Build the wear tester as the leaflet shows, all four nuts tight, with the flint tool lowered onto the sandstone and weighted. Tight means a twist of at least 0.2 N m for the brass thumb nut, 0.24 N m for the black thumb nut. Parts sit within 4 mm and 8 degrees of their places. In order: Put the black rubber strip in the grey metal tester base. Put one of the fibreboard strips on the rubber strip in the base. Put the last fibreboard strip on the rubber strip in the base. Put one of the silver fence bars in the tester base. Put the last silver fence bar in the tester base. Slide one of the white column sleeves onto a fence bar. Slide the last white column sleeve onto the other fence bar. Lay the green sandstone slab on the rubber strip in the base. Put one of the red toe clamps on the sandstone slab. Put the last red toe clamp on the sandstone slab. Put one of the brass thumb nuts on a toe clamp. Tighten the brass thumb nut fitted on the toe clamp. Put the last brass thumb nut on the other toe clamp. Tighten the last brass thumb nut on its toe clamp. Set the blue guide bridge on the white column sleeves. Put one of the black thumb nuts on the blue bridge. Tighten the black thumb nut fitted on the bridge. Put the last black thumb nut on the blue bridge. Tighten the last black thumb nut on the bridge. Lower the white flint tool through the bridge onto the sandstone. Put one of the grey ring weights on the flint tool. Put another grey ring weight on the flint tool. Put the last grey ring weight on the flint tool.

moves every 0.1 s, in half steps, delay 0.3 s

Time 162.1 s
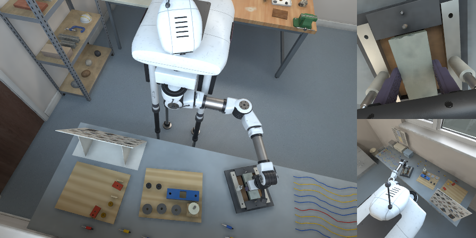C561 R612803310500600500402500482054e593737399

R500502498496500499500
R500506498494500499500
R502508500492500499500
R502506500494500499500
R499504504
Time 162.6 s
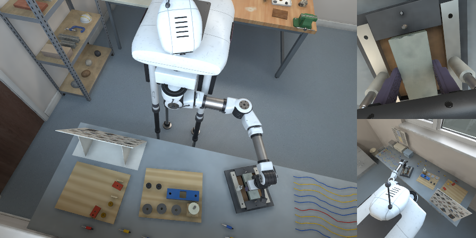C561 R612804310500600498402500482054e593737399

R497502506
R499502504502500500500
R500502500504500501500
R500504500508500501500
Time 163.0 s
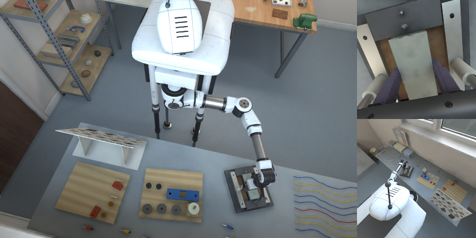C561 R612805310501600495402500482054e594738402

R500506500508500503500
R498506500505500507500
R498508500500500510500
R498506500498500510500
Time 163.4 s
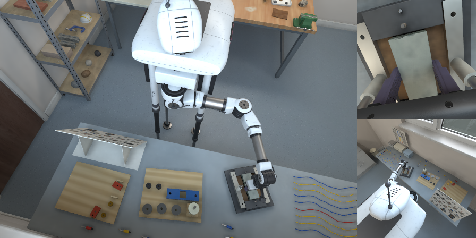C561 R612806310500600498402500482054e594738400

R502504500499500508500
R504500501
R504500501
R502500500501500496500
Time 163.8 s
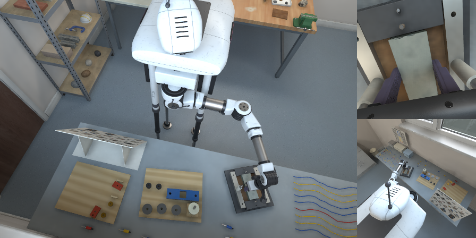C561 R612808310493600499402493482054e593740398

R500502500501500492500
R498502500502500490500
R500502500502500490500
R500504500
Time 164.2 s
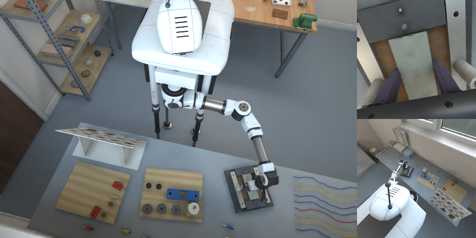C561 R612809310494600499402494482054e593741398

R500504500
R498506502
R500504500
R500502500
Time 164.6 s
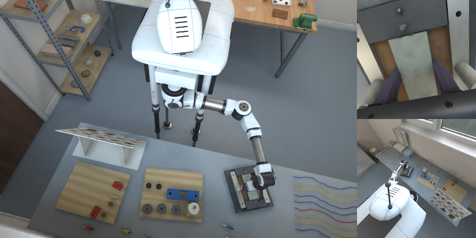C561 R612810310500600500402499482054e593740398

hold
hold
R500502502500500500514
R500502502500500500512
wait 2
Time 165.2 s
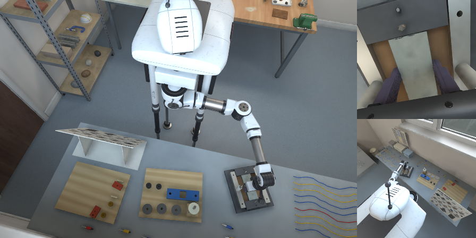C561 R612811310499600499402499482054e593741398

R500500500
hold
R500484498
R500456498
R496420499
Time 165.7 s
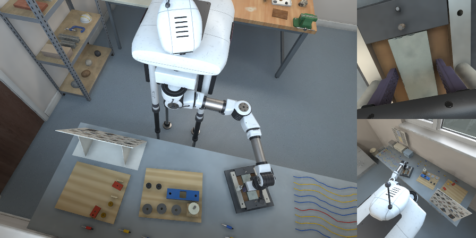C561 R612811310499600500402499482066e593741398

R492388499
R482370497502500500476
R468368495502502500500
R446390493500506500500
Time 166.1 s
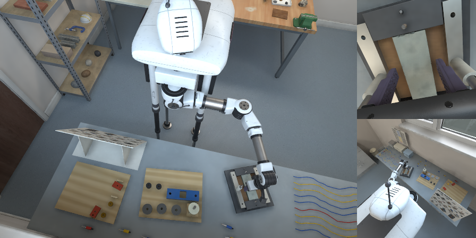C561 R612803310500600499402499482066e593736399

R423428489500508500500
R397470487500508500500
R375504483502510500500
R365520483502512502500
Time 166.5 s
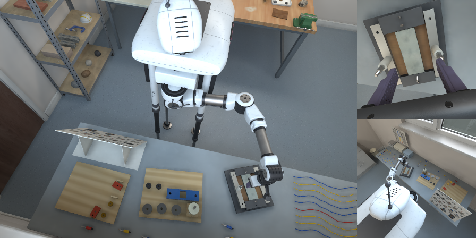C561 R605777309500600500401500484062e592723399

R363524483500512502500e494510464
R363524483500512502500e491514456
R361524481500512500500
R361524481500512500500
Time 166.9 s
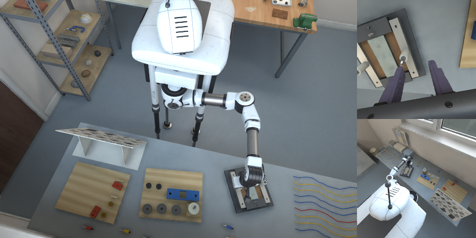C561 R581775306500600500400500491042e591720396

R361522483500512500500
R363522483500510502500
R361522483500512502500
R361524483500512502500
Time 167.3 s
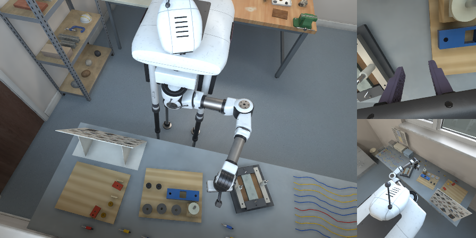C561 R553780302500600500400500500042e588721386

R361522483500512500500
R363522483500512500500
R363522481500512500500
R363524481500512502500
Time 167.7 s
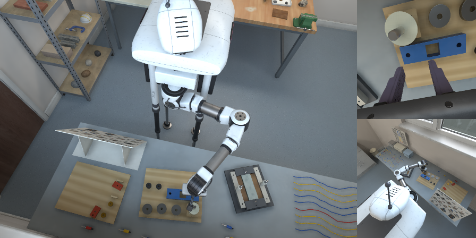C561 R524785299500600500400500508042e581722370

R361524483500512502500
R361522483500512502500
R361522483498512500500
R363522483498512500500e395522436
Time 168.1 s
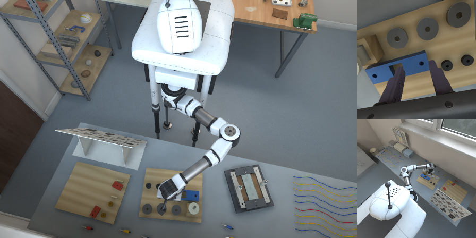C561 R495789296500600501401500517042e566724351

R363522483500512500500
R361522483500510502500
R361522481498510502500
R361522481498512502500
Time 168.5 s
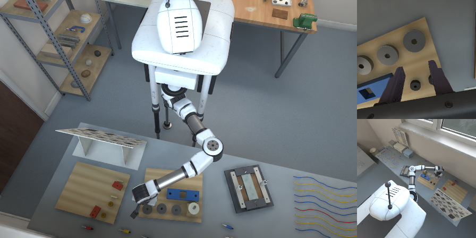C561 R466794292500600501403500525042e545727336

R363524481500512500500
R363524483500512500500
R363522483498512502500
R371524482498512502500
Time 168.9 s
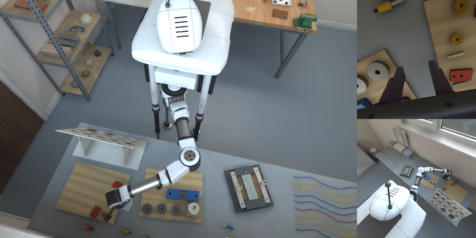C561 R438799289500600501405500533042e519732327

R389528483498510502500
R419532488
R455532490498504502500
R481524493
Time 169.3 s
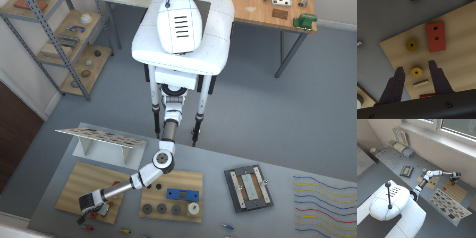C561 R409804286500600502409499541042e489736327

R495512495
hold
R500500500500500500500
hold
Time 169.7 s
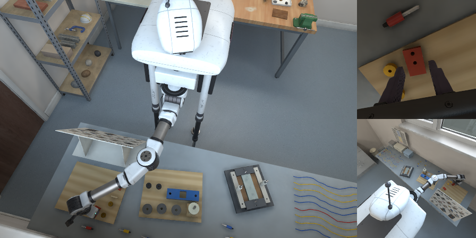C561 R398810284500600501410499544042e475741331

hold
R502516502500500500504
R502532502
R502536502
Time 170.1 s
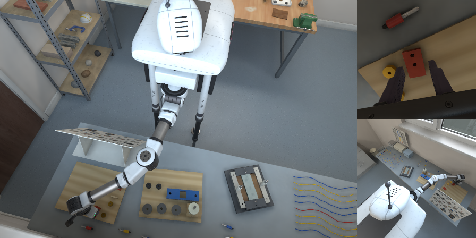C561 R397811284500600501410499544042e474741331

R500526500498502500500
R500514500
R500504500500500500500
hold
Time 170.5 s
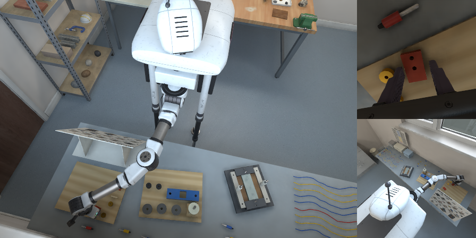C561 R398816284500600501410499544046e474744331

R500500500500500500460
R500500500500500500460
R500500500500500500460
R500500500
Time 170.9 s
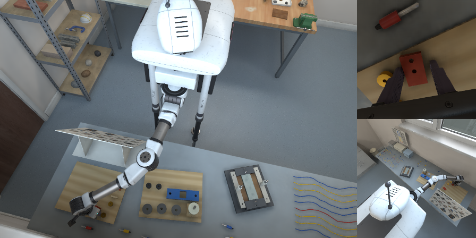C561 R398817284500600501410500544046e474745331

R500500500500500500464
hold
R500498500
R500488500
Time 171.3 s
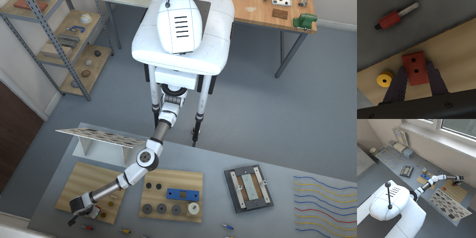C561 R398817284500600501410500544033e474745331

R500476500
R500472500
R500476500
R500486500
hold
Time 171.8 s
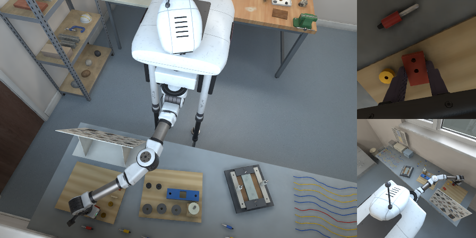C561 R398814284500600501410500544033e474743331

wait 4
R502502500
hold
hold
hold
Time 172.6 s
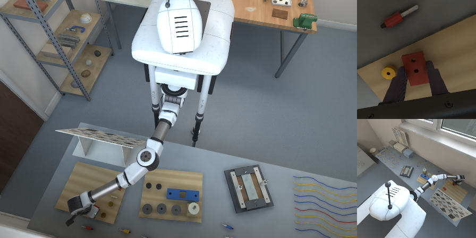C561 R398812284500600501410500544033e475742331

R500472500
R504442499
R514406500
R526388500500498500500
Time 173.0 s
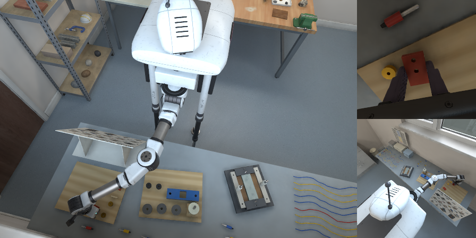C561 R398812284500600501410500544033e475742331

R546380502500496500500
R568388503502494500500
R597410504502492500500
R617434505502490498500
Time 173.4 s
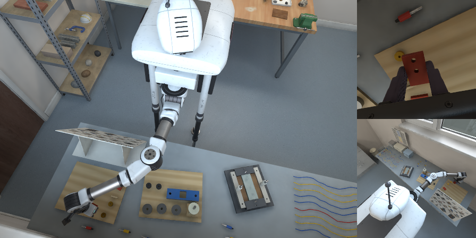C561 R402792284499600500410500543033e480733329

R629462505500488498500
R635482506500488498500
R639494505502488500500e630498514
R639496505502488500500
